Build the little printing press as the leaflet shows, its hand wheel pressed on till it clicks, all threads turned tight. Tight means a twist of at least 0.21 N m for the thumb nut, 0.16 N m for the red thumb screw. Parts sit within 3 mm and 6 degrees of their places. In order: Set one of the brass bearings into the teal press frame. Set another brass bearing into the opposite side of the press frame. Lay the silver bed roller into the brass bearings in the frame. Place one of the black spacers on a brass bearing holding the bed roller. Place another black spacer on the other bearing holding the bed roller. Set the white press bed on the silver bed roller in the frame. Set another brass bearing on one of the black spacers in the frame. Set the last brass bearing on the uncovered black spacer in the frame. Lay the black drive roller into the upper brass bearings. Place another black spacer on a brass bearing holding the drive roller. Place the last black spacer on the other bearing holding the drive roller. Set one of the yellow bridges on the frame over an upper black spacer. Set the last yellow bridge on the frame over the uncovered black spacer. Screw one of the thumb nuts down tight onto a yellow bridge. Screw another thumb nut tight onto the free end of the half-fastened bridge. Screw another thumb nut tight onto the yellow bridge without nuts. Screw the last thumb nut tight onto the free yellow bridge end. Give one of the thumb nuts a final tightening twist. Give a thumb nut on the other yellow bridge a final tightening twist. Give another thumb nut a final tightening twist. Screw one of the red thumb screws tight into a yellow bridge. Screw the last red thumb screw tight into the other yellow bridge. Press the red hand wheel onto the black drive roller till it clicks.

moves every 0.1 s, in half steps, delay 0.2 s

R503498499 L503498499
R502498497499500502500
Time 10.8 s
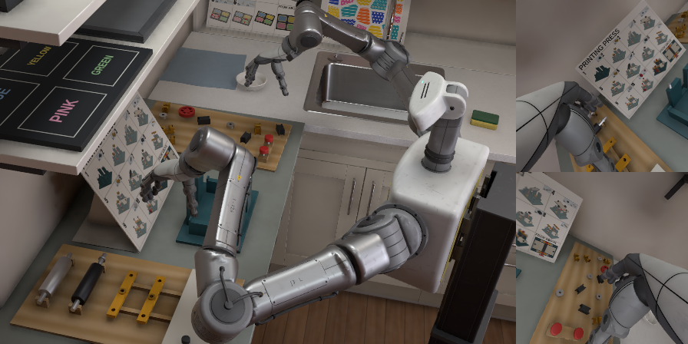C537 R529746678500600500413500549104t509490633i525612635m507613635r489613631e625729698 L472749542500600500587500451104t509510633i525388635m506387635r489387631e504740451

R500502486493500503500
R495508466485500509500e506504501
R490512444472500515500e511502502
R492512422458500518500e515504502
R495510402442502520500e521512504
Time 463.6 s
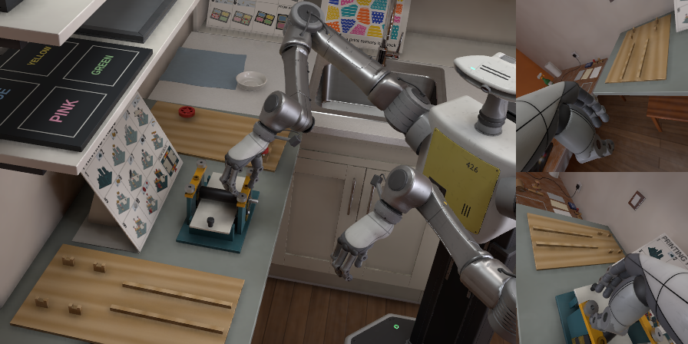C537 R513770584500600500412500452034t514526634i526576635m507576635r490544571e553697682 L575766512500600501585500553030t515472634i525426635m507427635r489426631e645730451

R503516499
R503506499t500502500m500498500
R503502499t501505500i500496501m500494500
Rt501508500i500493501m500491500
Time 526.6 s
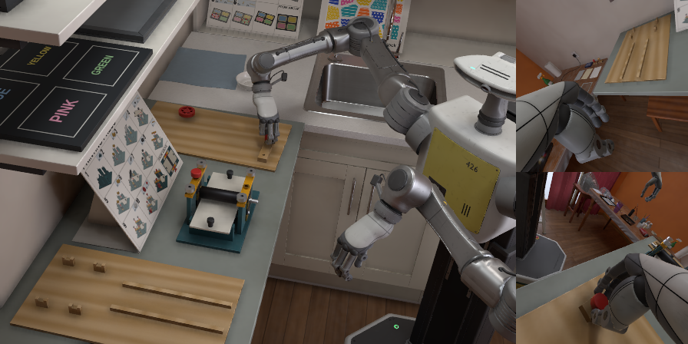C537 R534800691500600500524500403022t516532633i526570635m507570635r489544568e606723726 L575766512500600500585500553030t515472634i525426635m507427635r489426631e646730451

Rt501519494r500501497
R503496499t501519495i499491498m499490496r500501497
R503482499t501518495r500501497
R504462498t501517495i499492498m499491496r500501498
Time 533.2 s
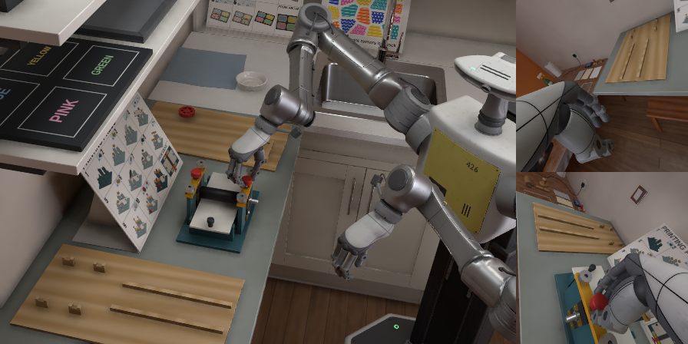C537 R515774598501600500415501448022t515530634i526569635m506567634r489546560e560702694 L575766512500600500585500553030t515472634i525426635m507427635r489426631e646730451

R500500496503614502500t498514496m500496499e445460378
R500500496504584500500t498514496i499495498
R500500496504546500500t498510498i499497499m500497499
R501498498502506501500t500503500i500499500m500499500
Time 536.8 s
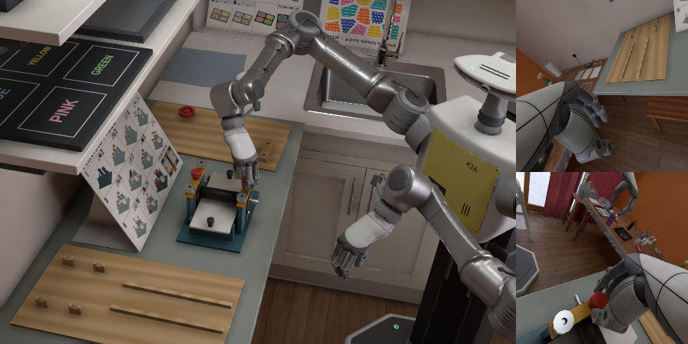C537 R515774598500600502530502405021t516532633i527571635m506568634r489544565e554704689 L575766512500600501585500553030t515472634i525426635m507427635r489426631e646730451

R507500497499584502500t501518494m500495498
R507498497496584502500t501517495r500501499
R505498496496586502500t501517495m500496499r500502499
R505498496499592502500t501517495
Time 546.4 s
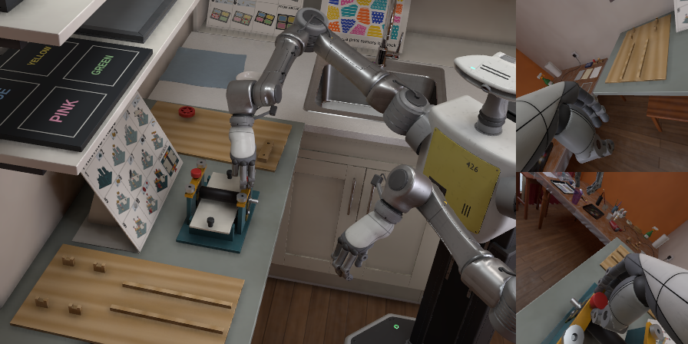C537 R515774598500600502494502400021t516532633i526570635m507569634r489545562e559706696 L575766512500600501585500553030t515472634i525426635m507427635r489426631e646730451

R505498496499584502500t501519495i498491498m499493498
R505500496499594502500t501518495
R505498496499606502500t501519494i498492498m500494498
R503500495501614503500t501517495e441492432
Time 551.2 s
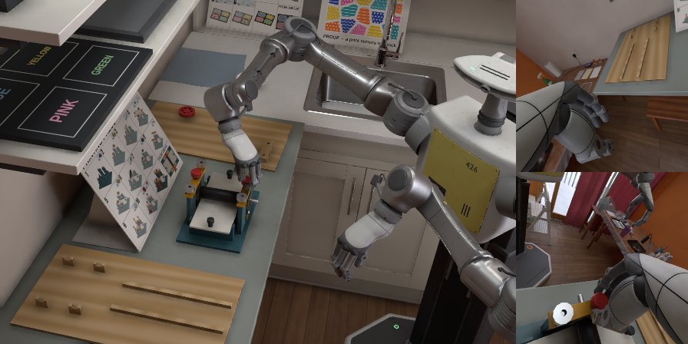C537 R515775598500600501548501412022t516532634i526570635m506569635r489544566e551708687 L575766512500600501585500553030t515472634i525426635m507427635r489426631e646730451

R504498500496588502500t501517495i499490497r500501497
R504498500496586502500t501516496m500493498r500501498
R506498499499586502500t501515496i498491498r500501499
R506498499499590502500t501514496r500502499
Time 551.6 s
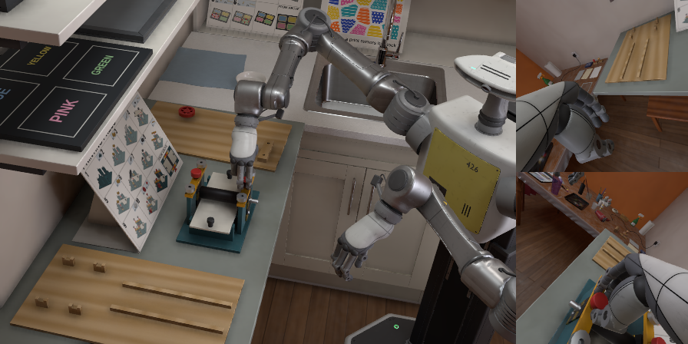C537 R515775598501600502485502401022t515532634i526570635m506569635r489544562e561707698 L575767512500600501585500553030t515472634i525426635m507427635r489426631e645730451

R504498498499598502500t500513496i498492498m501494498
R504498498499608502500t500511497m501495498
R504498498501614503500t500511497i499493498e439494431
R503498495501618503500t500510497m500496498
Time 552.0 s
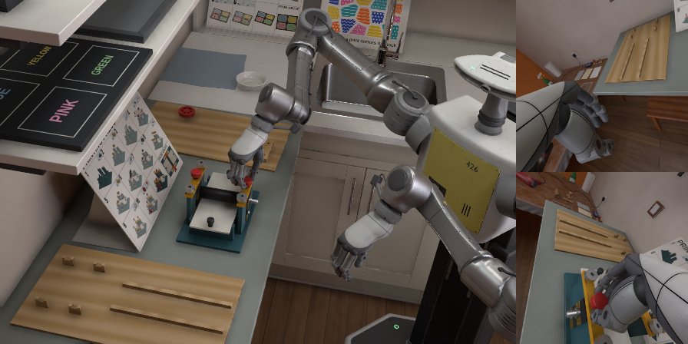C537 R516774598501600500421501438022t515531634i526570636m506569635r489547560e561708699 L575766512500600500585500553030t515472634i525426635m507427635r489426631e645730451

R503498495502622501500t500510498m500496499
R502498497504614500500t500511498i499495499e433486385
R502496497504582500500t501514497i498494499
R504496498503546502500t501510498i499496499m500497499
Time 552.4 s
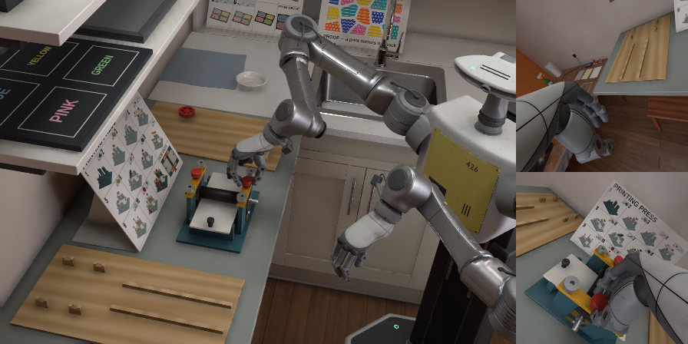C537 R516775598501600498402501521023t515530634i526569635m507568635r489547560e548707682 L575766512500600500585500553030t515472634i525426635m507427635r489426631e645730451

R503498499502506501500t500503499i500499499m500499499
R503498499502470501500t500499500i500500499m500500499
R503498499502428501500i500501500m500501500
R503498499500396500500t500499500
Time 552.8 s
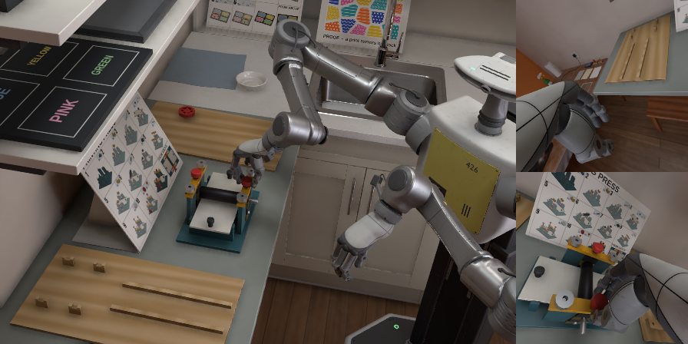C537 R516775598500600499416500555024t515530634i526569635m507569635r489547560e543705672 L575767512500600500585500553030t515472634i525426635m507427635r489426631e645730451

R506498501500382500500t500499500i500501500m500501500e565510603
R505496503498380499500t499497500i500503500m500503500
R503496502497384501500t499496500i500505500m500506500r500498504
R502496501496388500500t500498500i500505500m500505500r500499505
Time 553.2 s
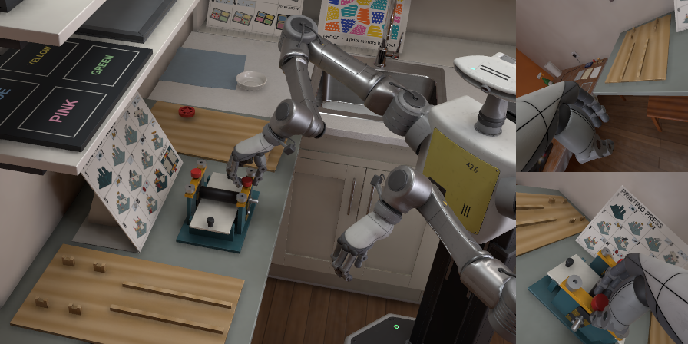C537 R516775598500600501400501491027t515528634i526571635m507571635r489547560e552708688 L575766512500600501585500553030t515472634i525426635m507427635r489426631e646730451

R502496501496398500500i500503500m500502500r500499506
R500496500496408500500r500499506
R500496500497414501500
R501496498498416499500r500499504
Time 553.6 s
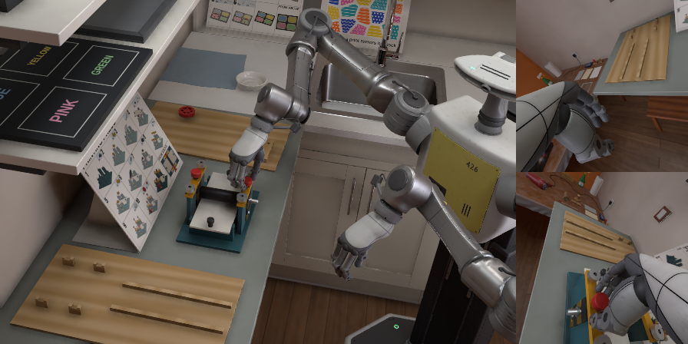C537 R516775598500600502439501421035t514525634i526576635m507577635r489545565e563708700 L575766512500600501585500553030t515472634i525426635m507427635r489426631e646730451

R503496499498414499500r500499502
R504494498498408499500
R505494496499396497500
R503494495500384496500
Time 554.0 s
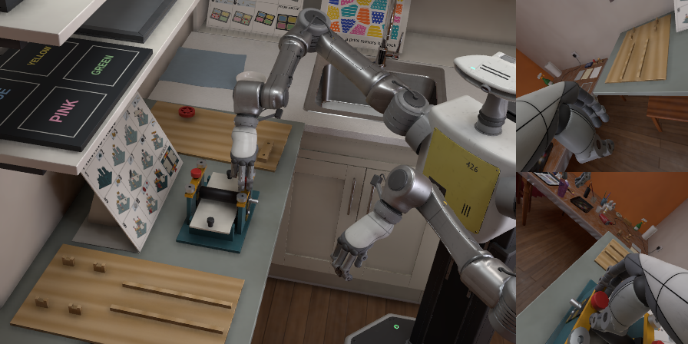C537 R515775599499600501498501400035t514525634i526576635m507576635r489544571e560707697 L575766512500600500585500553030t515472634i525426635m507427635r489426631e645730451

R503496495502380497500e425518401
R503496495501378498500t501504500i499497500m500497500
R505496496501378498500t501506500i499495500m500495500e442518397
R507498497503392499500i500495500m500495500
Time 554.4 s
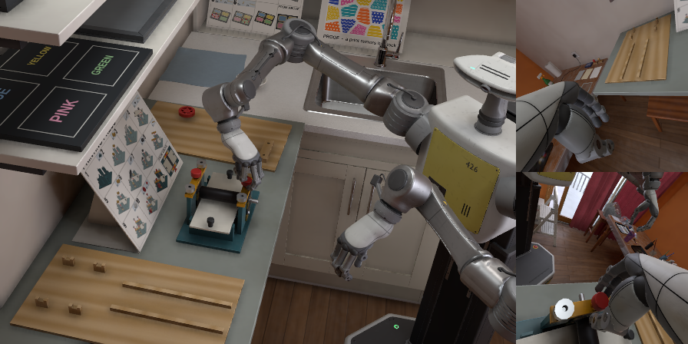C537 R515775599499600499572501430035t514525634i526576635m507576635r489544571e547710682 L575767512500600500585500553030t515472634i525426635m507427635r489426631e645730451

R507496497504424500500t501504500i500495500m500496500
R506496499504462498500t500504498i500499499m500499499
R504498500503500499500t501513496i499495498m500496498r500500497
R504498500503538499500t502521493i499492497m500492496
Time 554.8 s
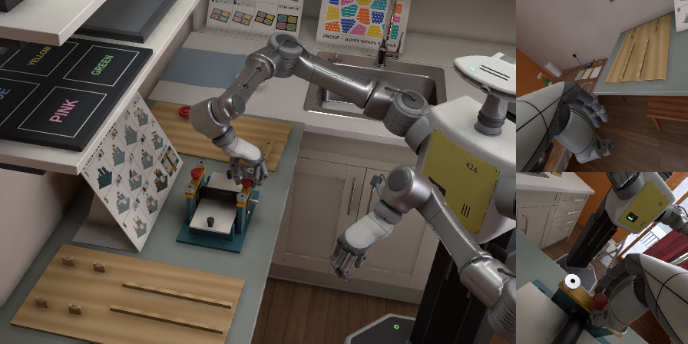C537 R515774598499600499600501498025t515530635i526572636m507571635r489544571e538713666 L575767512500600500585500553030t515472634i525426635m507427635r489426631e645730451

R504498500500580500500t502521494i499491498r500500497e522488547
R504498500500608500500t502521493m499491497r500500497
R506496501500620500500t502521494i498491498r500500497
R506496501500622500500t502521493r500500497e560482589
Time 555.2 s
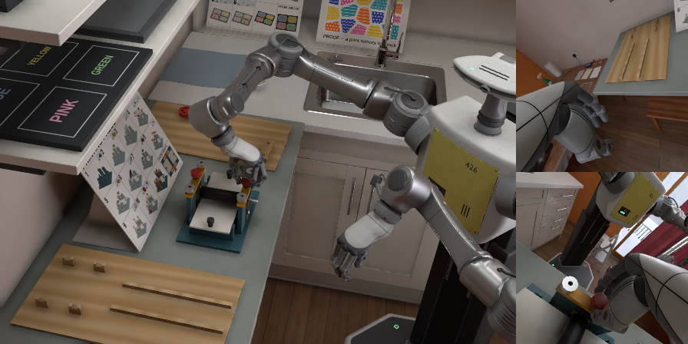C537 R515775598500600500596500473022t516532633i526571635m507570634r489544568e540712670 L575767512500600501585500553030t515472634i525426635m507427635r489426631e645730451

R504498500497622501500t502521493m500493497r500501497
R504498500497616501500t501520493r500501497
R504498500496602502500t501520493r500501497
R504498500498592503500t501520493i499490497r500501498
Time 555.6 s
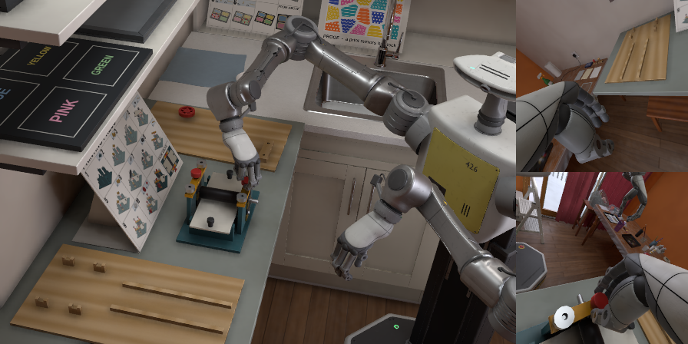C537 R515775598500600502550502413022t516532634i525571635m506570634r489544564e552708689 L575766512500600501585500553030t515472634i525426635m507427635r489426631e646730451

R506498499499586502500t501520494
R504498498497586501500t501520494r500502499
R504498498496586502500t501520493
R505498496498592503500t501520493m500493498
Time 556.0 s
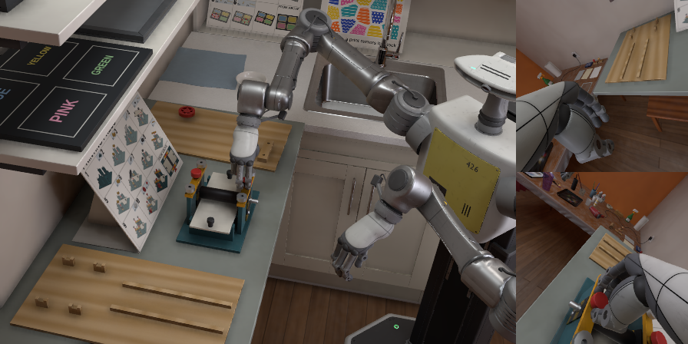C537 R516775599500600502471502404022t516533634i526571635m506570634r489545561e562708699 L575766512500600501585500553030t515472634i525426635m507427635r489426631e646730451

R505498496501602503500t501519493e467504470
R503498495499612502500t501519494
R502498497499618502500t501519493e432496420
R502498497502620501500t501520493
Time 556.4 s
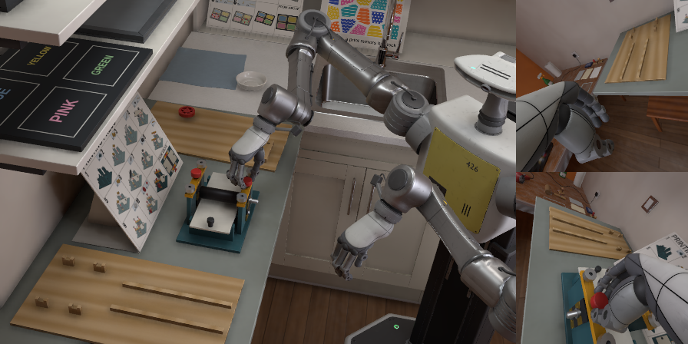C537 R516775599501600500417501445022t516533633i526571635m506570634r489547560e560709698 L575766512500600500585500553030t515472634i525426635m507427635r489426631e645730451

R500498496503620502500t501520494
R502498497503602502500t501521494e442490397
R501496498504568500500t501521493
Rt500511497i499496499m500497499
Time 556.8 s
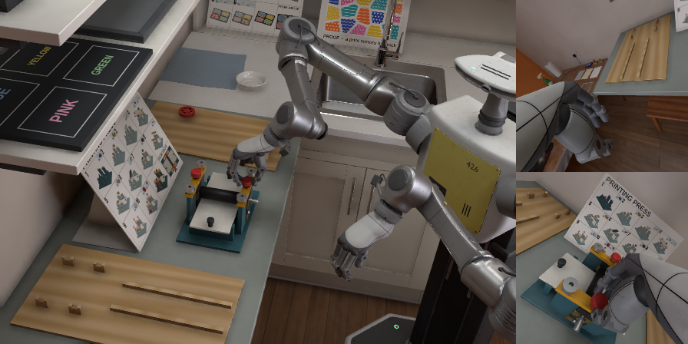C537 R516775598500600498404501529022t516532634i526570635m506569634r489547560e547708680 L575766512500600500585500553030t515472634i525426635m507427635r489426631e645730451

R500498500502494501500t500499500i500499500m500499500
R502498501502480501500i500501500m500501500
R503498499500486500500
Rt500500499i500501500m500501500
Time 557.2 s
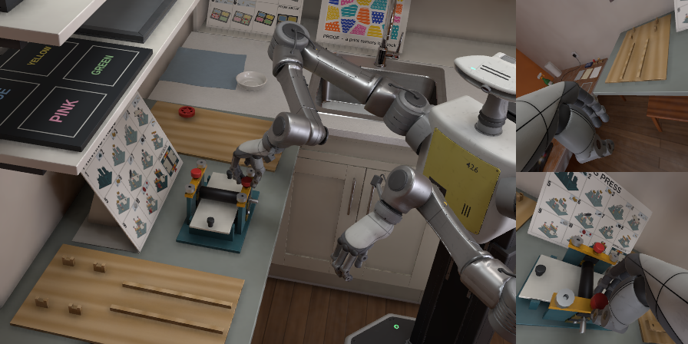C537 R516775598500600500415500553023t515531634i526570635m506569634r489547560e543707672 L575766512500600501585500553030t515472634i525426635m507427635r489426631e645730451

Ri500501500m500501500
Rt500497500i500503500m500504500
hold
R503498499500476500500t500497500r500499501
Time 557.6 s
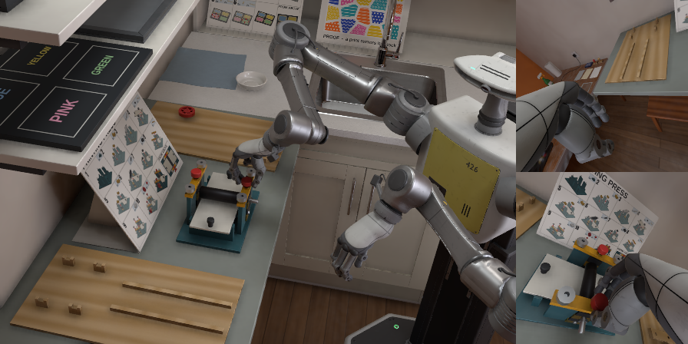C537 R516775598500600500412500548026t515529633i526572635m506571635r489547560e543707674 L575767512500600501585500553030t515472634i525426635m507427635r489426631e645730451

R503498499500432500500t500498500i500501500m500501500r500498505
R505498503500400500500i500501500m500501500r500497507
R506496506499390502500m500501501r500498507
R504498505497388501500r500499505
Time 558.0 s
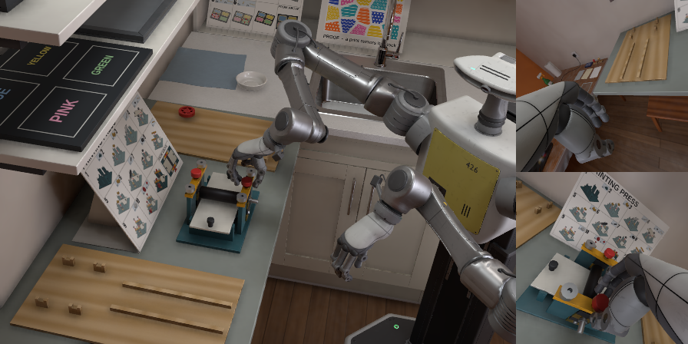C537 R516775597500600500406500535032t515526634i526574635m506575635r489546561e546708679 L575767512500600501585500553030t515472634i525426635m507427635r489426631e645730451

R503498502497388501500i500501500r500500504
R500496500497394501500t500500501
R500496500496404500500
R501496503497412498500
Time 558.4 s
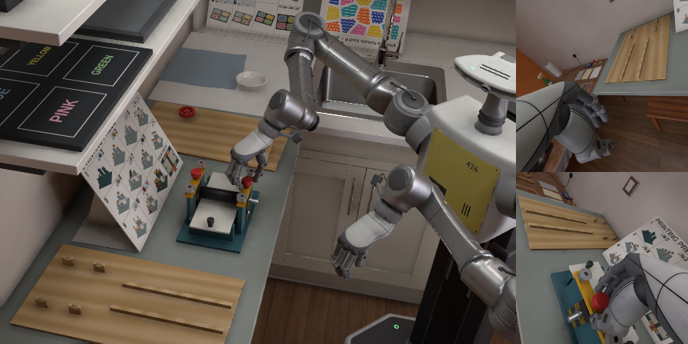C537 R516775598500600502415501448034t515526634i526576635m506576635r489544570e559709697 L575766512499600500585500553030t515472634i525426635m507427635r489426631e646730451

R501496503498416499500e495486490
R500496500498416499500
R501496498498412499500
R504496498498404499500
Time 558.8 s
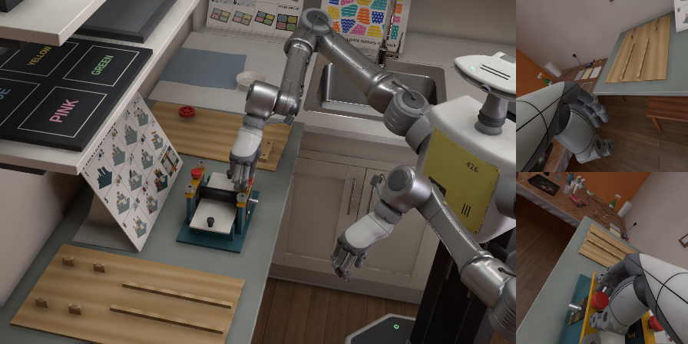C537 R516775599500600501466501406034t514525635i526576635m506576635r489544571e563708700 L575766512500600500585500553030t515472634i525426635m507427635r489426631e646730451

R505496496498396499500t501504500i500499501m500497500
R503496495499390497500t501506500i500496501m500495500
R503496495501396498500t501506500i500495500m500495500e436512415
R505496496501426498500t500501500i499498500m500499500
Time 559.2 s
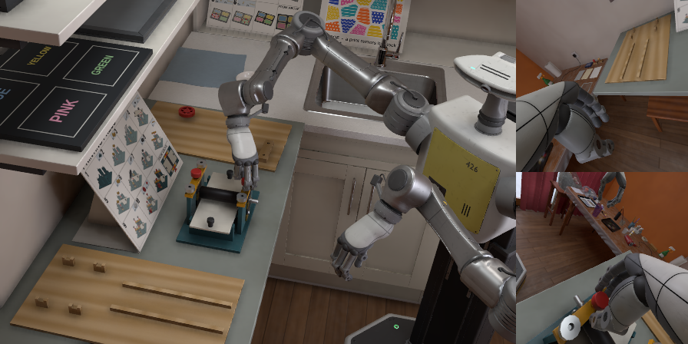C537 R515775599499600500534500406033t515526635i526576635m506575636r489544571e554708691 L575766512499600500585500553030t515472634i525426635m507427635r489426631e645730451

R507496497501462498500t500506498i499497499m500498499r500500499
R506498501501498498500t501513496i499494498m500495497r500500497
R504496500503532499500t501516495i499493498m500494497
R504496500503570499500t502520494i499491498m500492497r500500497
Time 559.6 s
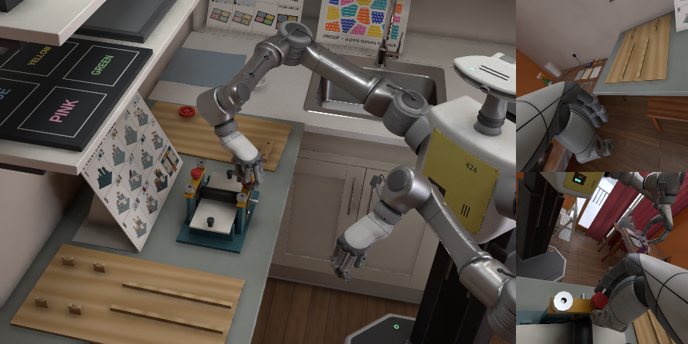C537 R515775598499600499577500436026t515530635i526573636m506572636r489544571e546710679 L575767512500600501585500553030t515472634i525426635m507427635r489426631e645730451

R506496501500598500500t502520493i499491497m500492497r500500497
R506498501499608502500t502521493i499489497m500490497r500500497
R504498500499606502500t502521493r500500497
R506498499499598502500t501520493r500501497
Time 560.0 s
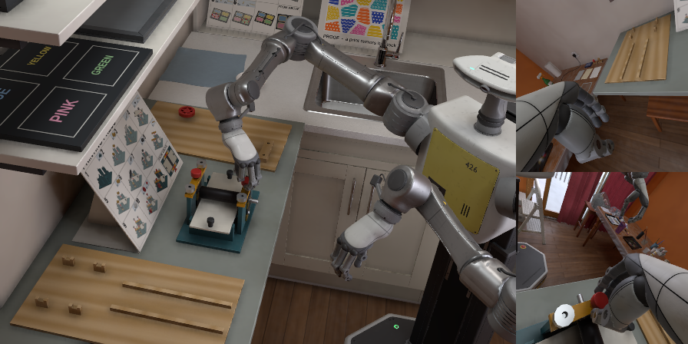C537 R515775598500600501543501410022t516533634i526571635m506570634r489544567e552708688 L575767512500600501585500553030t515472634i525426635m507427635r489426631e645730451

R506498499497590501500t501520493r500501497
R506498499497586501500t501519494i498490497m500491497r500501497
R506498499499586502500t501519494m500492497
R507498497499588502500t501518495i498491498r500501498e493500493
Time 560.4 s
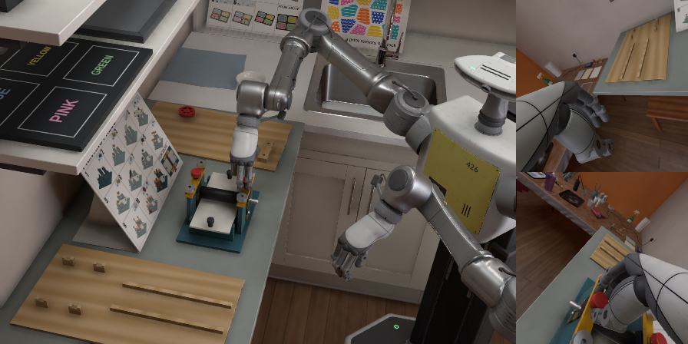C537 R516775599500600501472501404022t516533634i526571635m507570635r489545563e562708699 L575766512500600501585500553030t515472634i525426635m507427635r489426631e646730451

R505498496499596502500t501517495i498492498r499502499
R505498496499604502500t501517495m499493498
R504498498499610502500t501516495
R502498497501612503500t501516495i499493498m500494498
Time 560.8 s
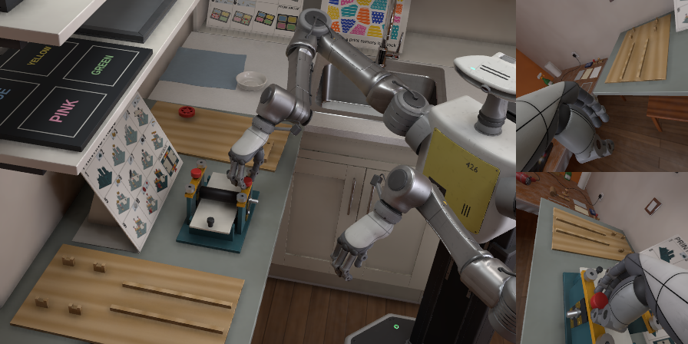C537 R516775598501600500419501441022t516532634i526571635m507570635r489546560e561708698 L575766512500600500585500553030t515472634i525426635m507427635r489426631e645730451

R502498497502612501500t501515496e428488393
R502498497503610499500t501515496i499494498m500495498
R502496497504584500500t501515496
R501496498504550500500t501512497i499496499m500496499
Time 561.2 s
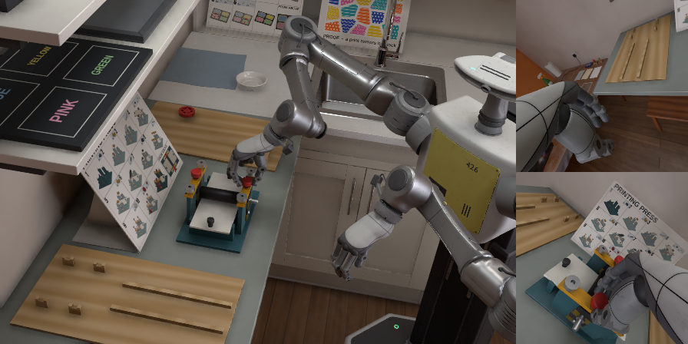C537 R516775598500600498402501519022t515532634i526570635m507569635r488547560e548708683 L575766512500600500585500553030t515472634i525426635m507427635r489426631e645730451

R503496499502512501500t500505499i500498500m500498500
R503496499502484501500t500499500i501500500m501500500
R502498501502480501500i500501500m500500499
Rt500499500m500501500
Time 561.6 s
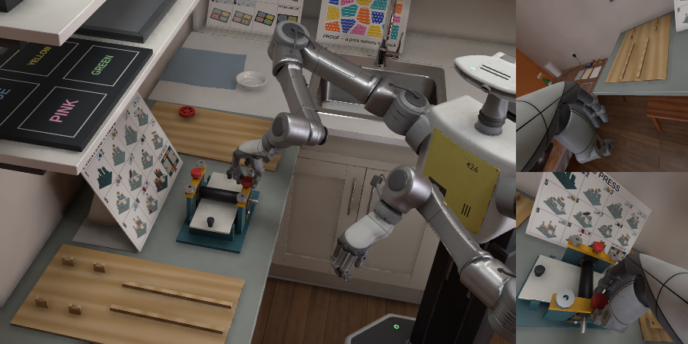C537 R516775598500600499417501556023t515531634i526571635m507570635r488547560e543706672 L575767512500600501585500553030t515472634i525426635m507427635r489426631e645730451

Ri500501500m500501500
Rt500498500i500503500m500503500
R503498499t499496500i500504500m500505500
Ri500502500
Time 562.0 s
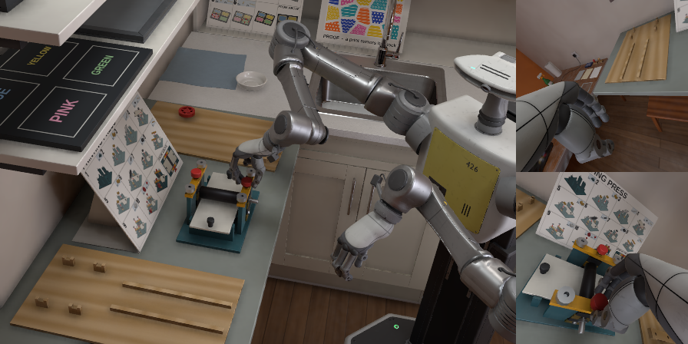C537 R516775598500600500412500548026t515529634i526572635m507571635r488547560e543707673 L575766512500600500585500553030t515472634i525426635m507427635r489426631e645730451

Ri500501500r500498504
Rr500499505
Ri500501500r501499506
Rr501499506
